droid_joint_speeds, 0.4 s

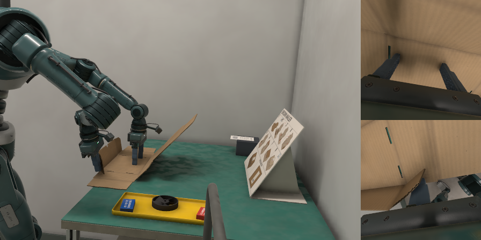R joints 49 32 -98 112 30 -74 128, 330 -69 791, 26 8 -96, -56 -80 -22, 0. L joints 71 0 -116 41 97 -59 9, 536 45 775, 0 0 -100, -58 -81 0, 89. Torso joints 473. Base. Camera -43 -1393 1251, 47 86 -19, 88 -46 6

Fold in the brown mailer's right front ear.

[0.25, -0.43, 0.20, -0.74, 0.87, -0.18, -0.58, 1.00, 0.00, 0.00, 0.00, 0.00, 0.00, 0.00, 0.00, 0.19, 0.001, 0.000, 0.000, 0.000]
